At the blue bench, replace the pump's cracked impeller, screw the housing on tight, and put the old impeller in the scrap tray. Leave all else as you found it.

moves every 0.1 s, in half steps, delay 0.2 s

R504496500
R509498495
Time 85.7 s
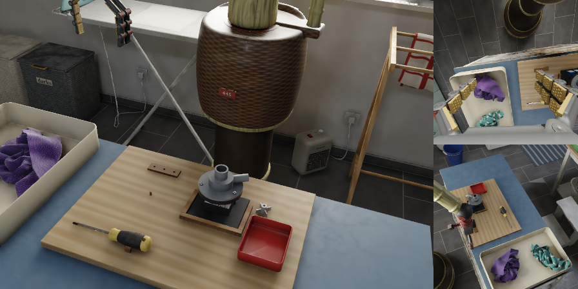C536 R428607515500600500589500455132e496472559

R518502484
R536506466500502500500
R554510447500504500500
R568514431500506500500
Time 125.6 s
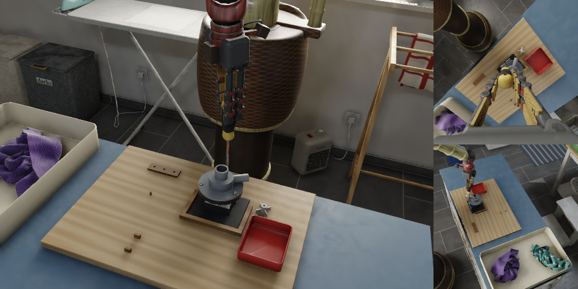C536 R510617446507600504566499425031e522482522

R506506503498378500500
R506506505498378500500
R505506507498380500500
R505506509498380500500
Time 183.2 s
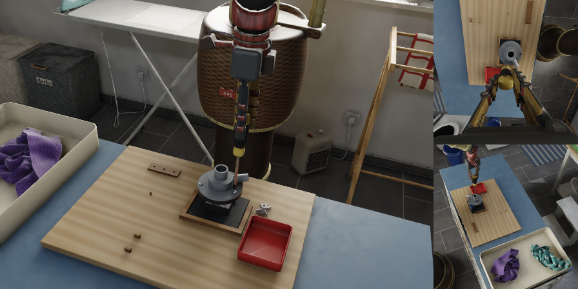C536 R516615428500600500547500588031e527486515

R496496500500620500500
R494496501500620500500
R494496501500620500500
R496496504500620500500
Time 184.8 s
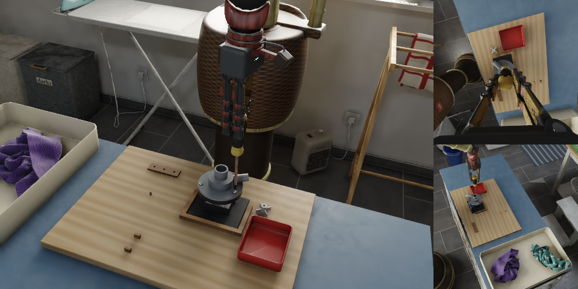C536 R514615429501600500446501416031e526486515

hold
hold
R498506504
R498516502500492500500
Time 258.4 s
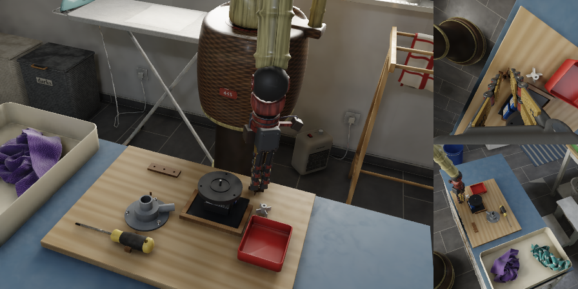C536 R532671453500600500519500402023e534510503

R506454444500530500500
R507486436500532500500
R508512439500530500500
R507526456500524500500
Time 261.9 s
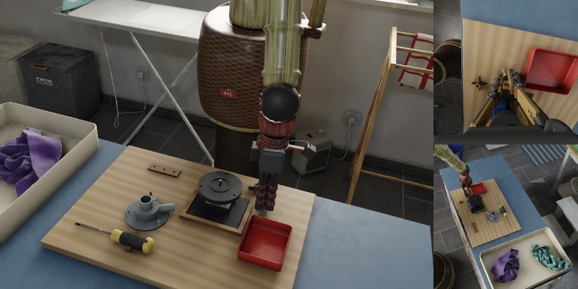C536 R535673435500600500486500401011e535517496

R500476502
hold
hold
hold
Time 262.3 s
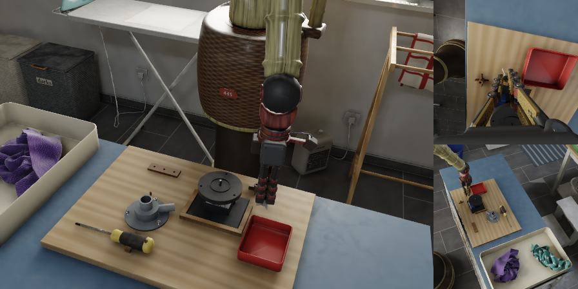C536 R535669435500600500486500401011e535514497

hold
R494482503500496500500
R486464503500492500500
R476436503500488500500
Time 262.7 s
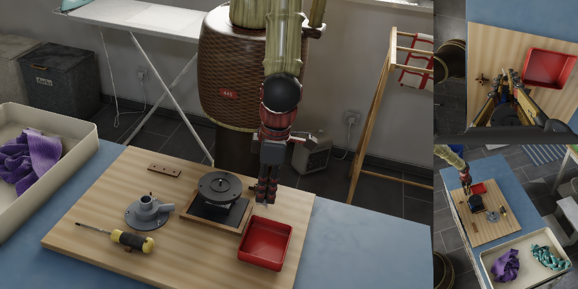C536 R535669435500600500486501401011e535514498

R465418506500482500500
R455406503500478500500
R449414507500476500500
R435440505500476500500
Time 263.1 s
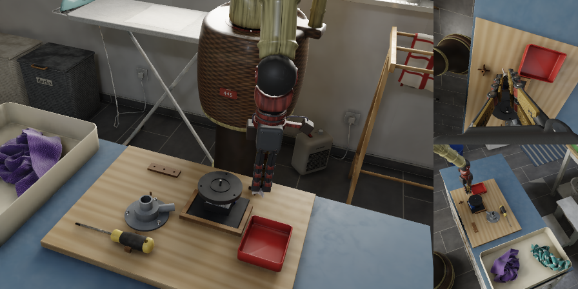C536 R529655435500600500498500400011e531503505

R425472506502478500500
R425502504502482502500
R435520503500484502500
R459524506500490502500
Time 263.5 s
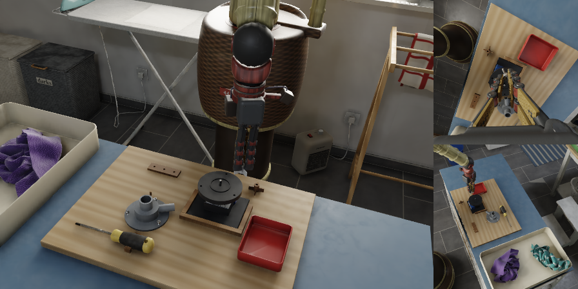C536 R515645436501600500514500401011e524499508

R481512504
R496502504498498502500
hold
R500496504
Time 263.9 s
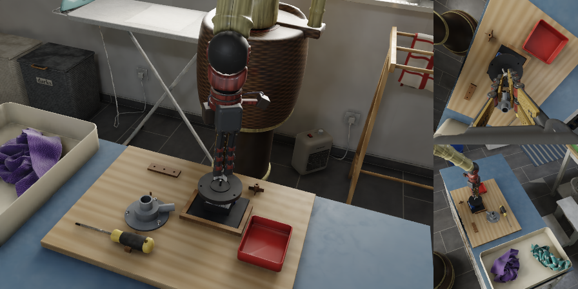C536 R507649436500600500521500402011e521502506

hold
hold
hold
R500500504
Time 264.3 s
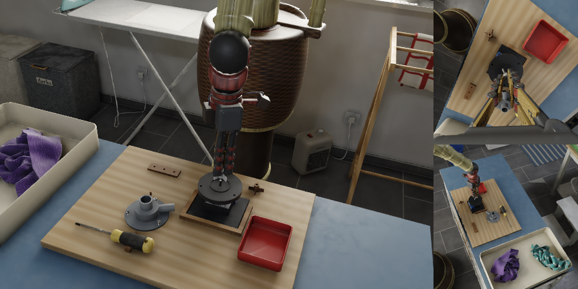C536 R507649437500600500521500402011e521502506

R500504504
R500508504
R500508504
R498510504500500498500
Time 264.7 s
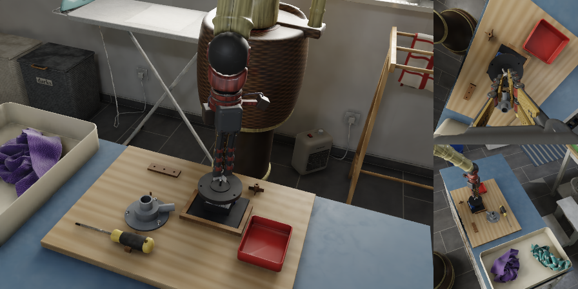C536 R507650437500600500521500402011e521503506

R498510502
R500510502500500500500
R500512502
R500518502
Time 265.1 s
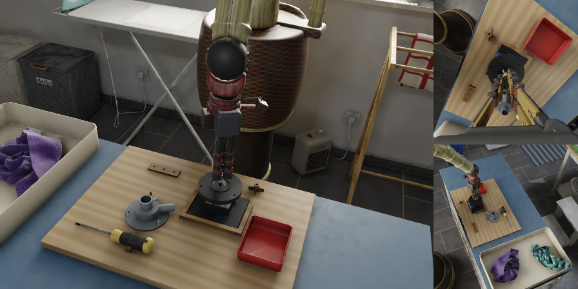C536 R507653437501600500521500402011e520504504

R500522502
R500524504
R500522504
R500518504
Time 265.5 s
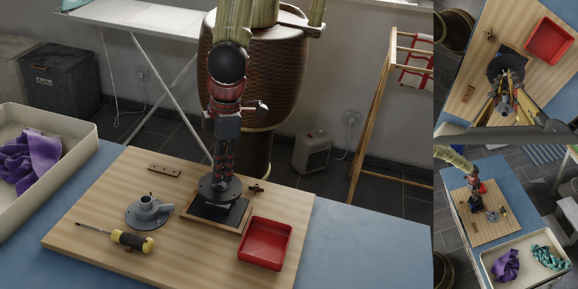C536 R507656437500600500521500402011e520507503

R500518504
hold
hold
R500506504
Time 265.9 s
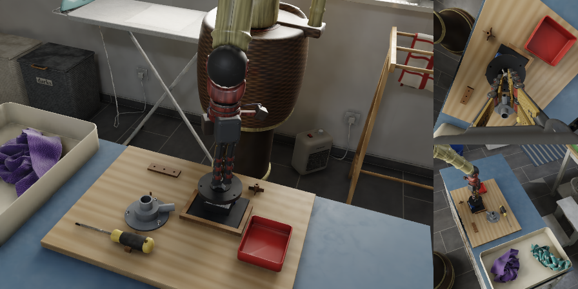C536 R507656437500600500521500402011e520507502

R500498504500500500511
R500496504
R500494504
hold
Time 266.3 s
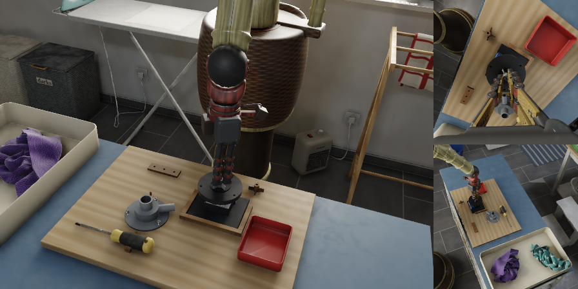C536 R507656436500600501521501402011e520507503

hold
hold
hold
hold
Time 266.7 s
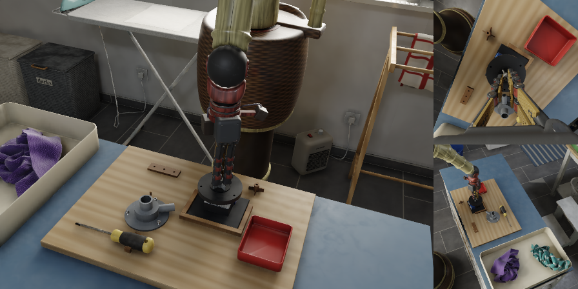C536 R507656436500600500521500402011e520506503

hold
hold
hold
R500492502
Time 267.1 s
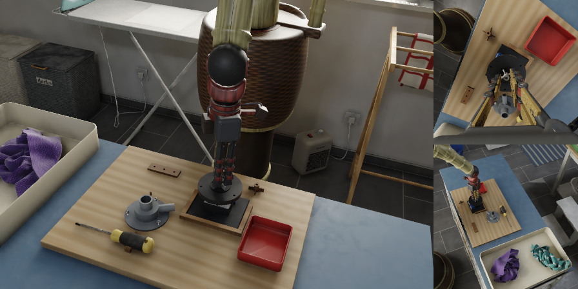C536 R507656437500600500521500402022e520506503

R500484502500500500508
R500474504
R500468504
R498468502
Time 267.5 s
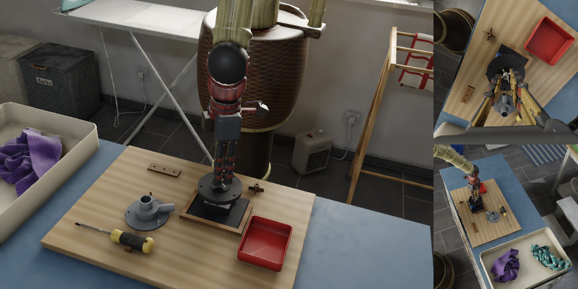C536 R507653437500600500521500402022e520504505

R498474502
R498484502
R500492502
hold
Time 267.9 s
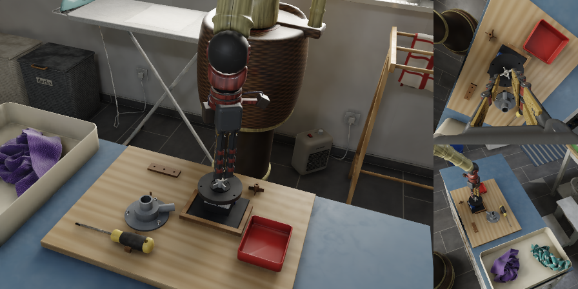C536 R507648437500600500521500402030e521501507

hold
R482502500500500500525
R460508498
R430516493
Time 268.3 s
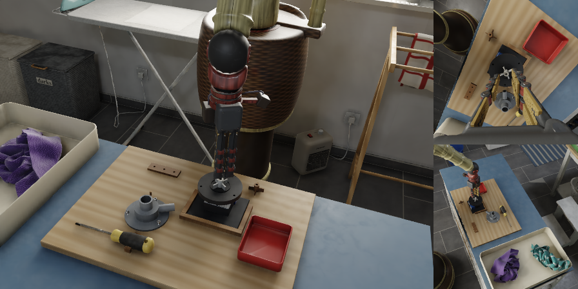C536 R506649436500600500521501402030e520502506

R405524488
R389530486498502500500
R385532486
R389528486
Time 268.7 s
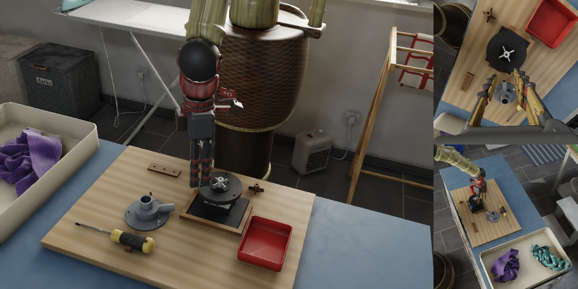C536 R487654434501600501520500402050e509509503

R399524489
R422518494
R450510497
R478502500
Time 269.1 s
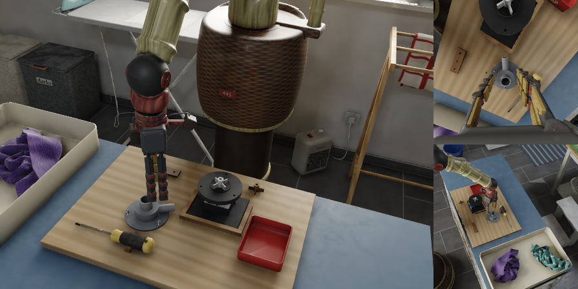C536 R465661430501600500520500402055e497518500

R494498501
hold
hold
R500504502
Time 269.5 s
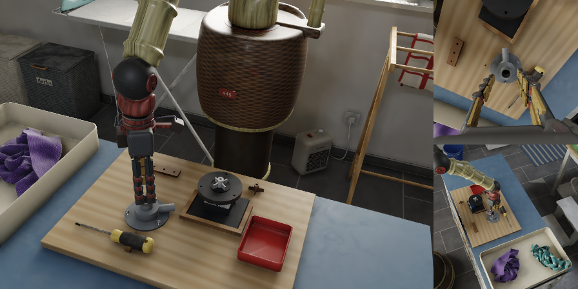C536 R463661430500600500520500402055e496519500

R500512504
R502520504
R502526502
R500528502
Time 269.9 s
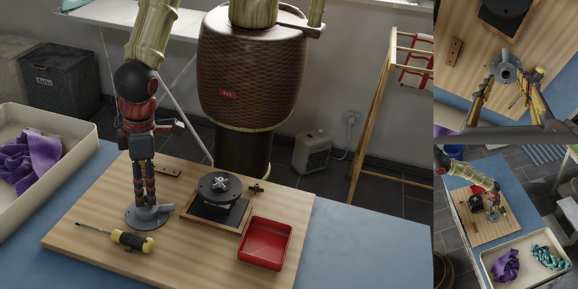C536 R463664430500600500520500402055e495521499

R500528504
R500520504
R500510504
hold
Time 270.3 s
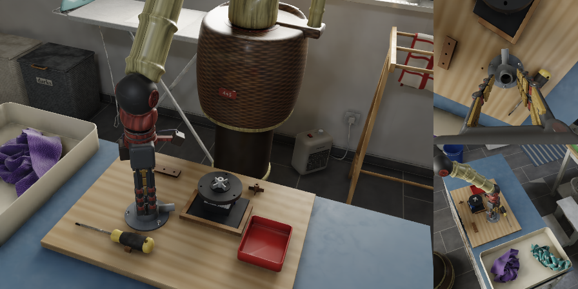C536 R463671430500600500520500402055e495526497

R500498504
R500496502500500500460
R500498502500500500460
R500496502500500500460
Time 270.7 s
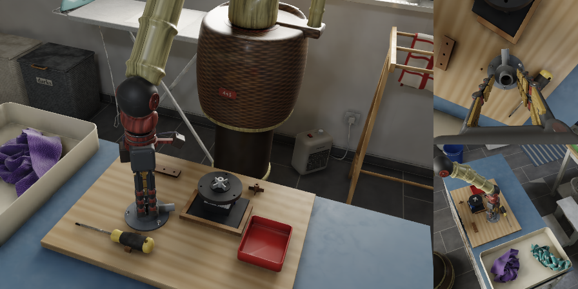C536 R463671430500600500520500402055e495526497

hold
hold
R498496504500500500460
R498496504500500500460
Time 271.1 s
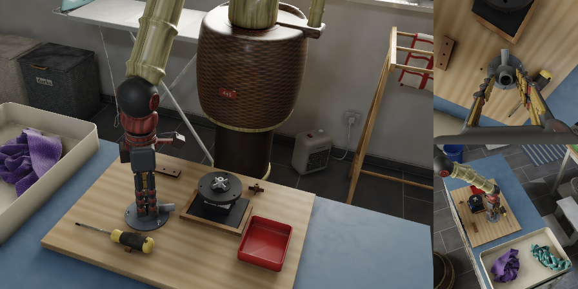C536 R463671430500600500520500402041e495526497

R500498504498500500463
hold
R500498502
R500496502
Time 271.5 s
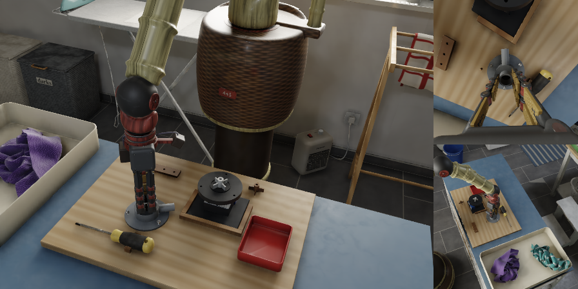C536 R463671430500600500520500402030e495526497

R500490502
R500482502500500500500
R500472504
R500464504
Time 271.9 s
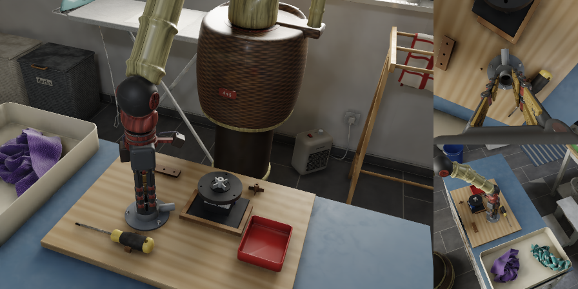C536 R463670430500600500520500402030e495525497

R498462502
R498466502
R500480502
R500490502
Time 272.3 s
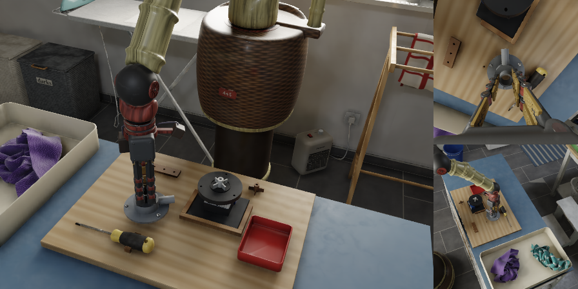C536 R463663430500600500520500402030e496520499

hold
hold
hold
R508486505
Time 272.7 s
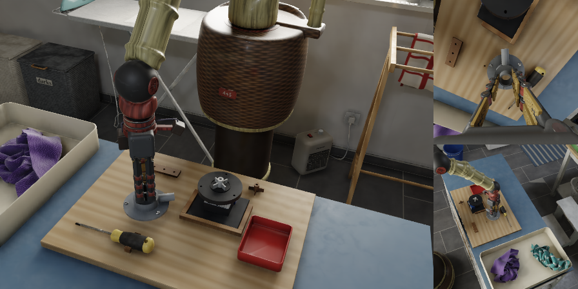C536 R463663430500600500520500402030e496520499

R519474508
R535454510
R549438511
R557428510
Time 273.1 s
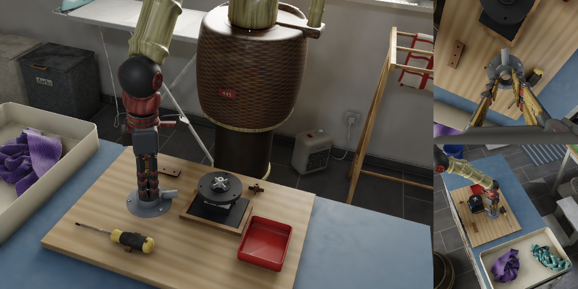C536 R467658431500600500520500402030e499515501

R563430511
R569444511
R575460514
R583478515
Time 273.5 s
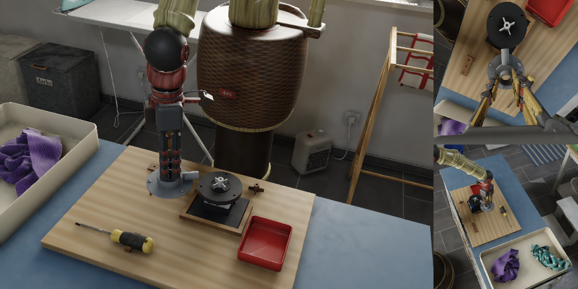C536 R483643433499600500520500402030e508504506

R587488515500498498500
R583496517
R573500514
R547508509
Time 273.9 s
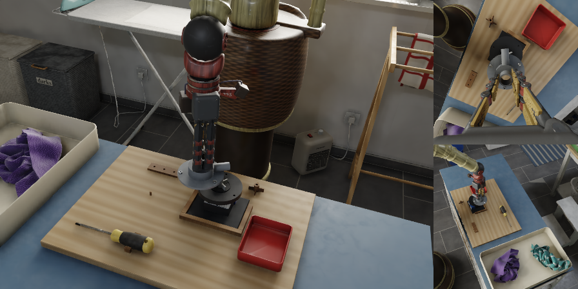C536 R500642436499600500521500402030e518499509

R525518507
R507522507
R502522504
R500516502
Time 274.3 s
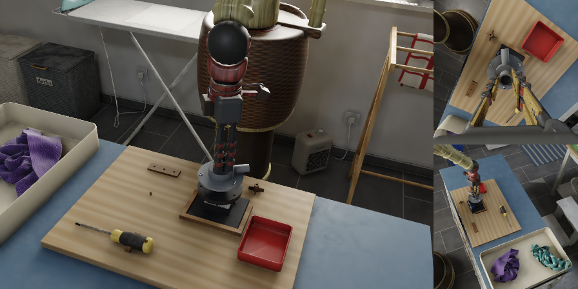C536 R507646436500600500521500402030e521500508

R500508502
hold
hold
hold
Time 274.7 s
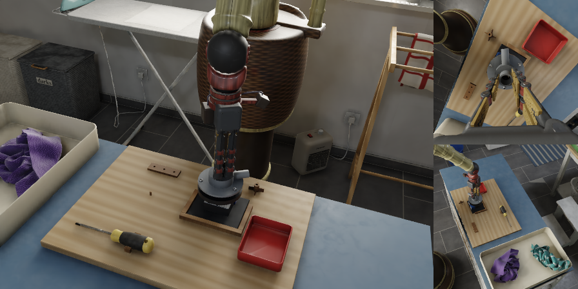C536 R507649436500600500521500402030e521502506

hold
R498500504
R498504504
R498508502
R500506502
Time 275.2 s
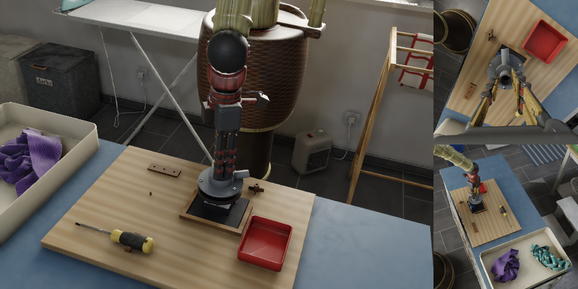C536 R507649437500600500521500402030e520502506

R500506504
R500502502
R500502504
R500502502
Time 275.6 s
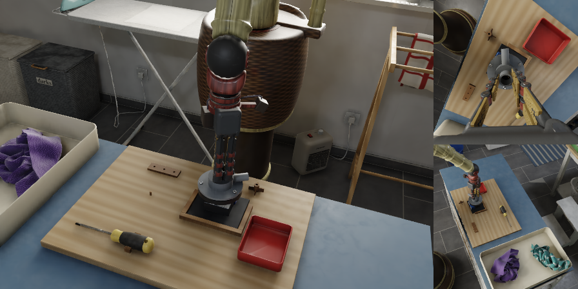C536 R507652436500600500521500402030e520503505

hold
R498502504
R498502504
hold
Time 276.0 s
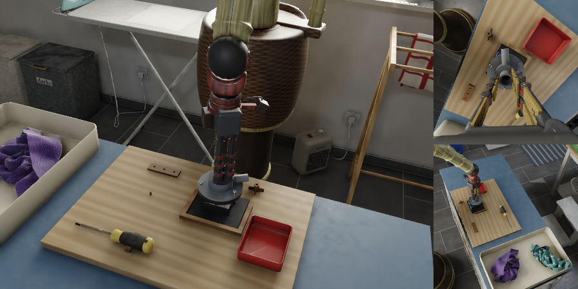C536 R507652436500600500521500402030e520504505

hold
R500500504
R500498504500502500522
hold
R500498504500500500500
hold
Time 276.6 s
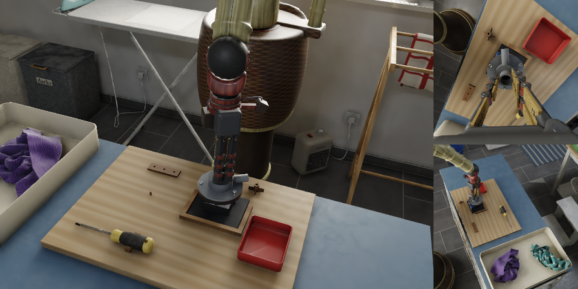C536 R507652436500600500520500402031e520504505

hold
hold
hold
hold
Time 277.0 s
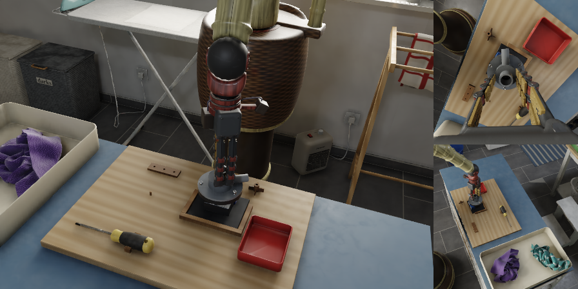C536 R507652436500600500521500402052e520504505

R498496502
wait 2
R500496504
hold
R500494504
R500488502
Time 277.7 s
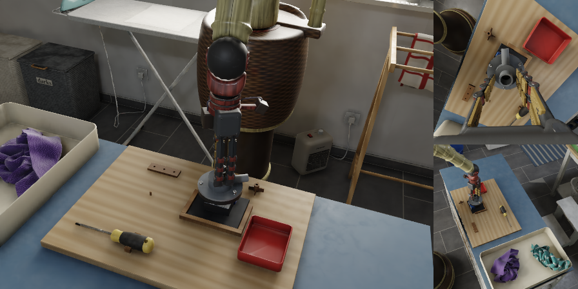C536 R507652436500600500521500402052e520504505

R498478502500500500494
R491466493502504504500
R480460484503510508500
R462468462506516519500
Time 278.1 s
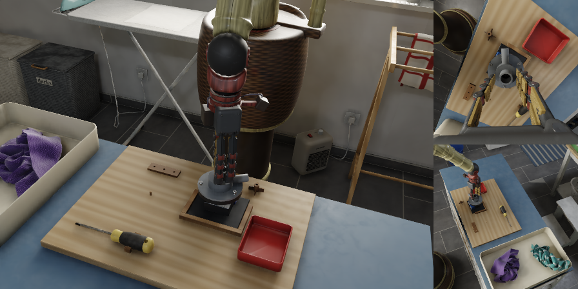C536 R506648436499600500519501402052e521502506

R443486446509524527500
R433508431508530535500
R427528426506534541500
R431544430504532543500
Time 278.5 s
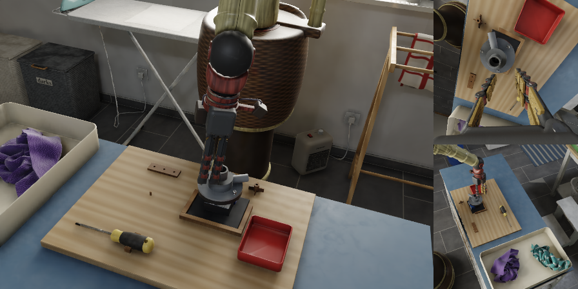C536 R493646422478597509498509400046e521509498

R434550437500530540500
R438552443498528540500
R439550445496526540500
R452542457496520534500
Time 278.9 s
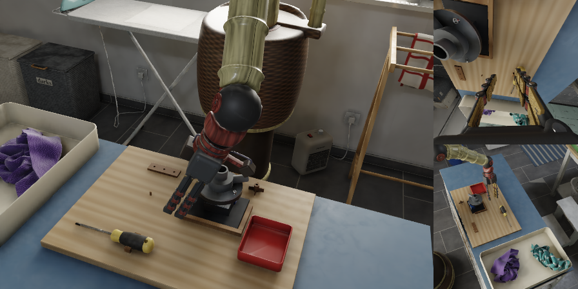C536 R481655409457589518476508403046e522533483

R467530470496512524500
R481514486497506514500
hold
hold
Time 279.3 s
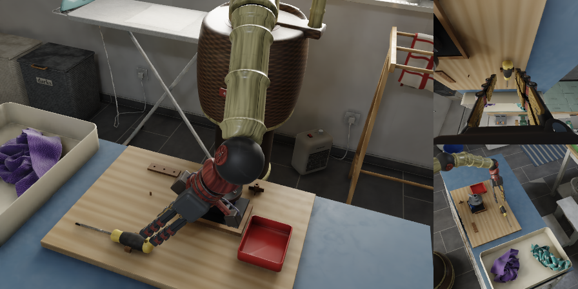C536 R473663401444580523464501407046e523553477

Re500532504
hold
hold
Re500528500
